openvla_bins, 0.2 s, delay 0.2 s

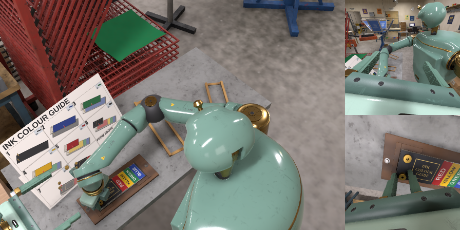R -251 303 1218, 0 60 80, 37 -75 55, 27. L -259 188 810, 74 -49 46, 64 73 -25, 110. Base. Camera 1201, 0 -60 -80

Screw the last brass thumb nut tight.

128 128 128 127 80 63 63 128 128 128 128 128 128 255 128 128 128
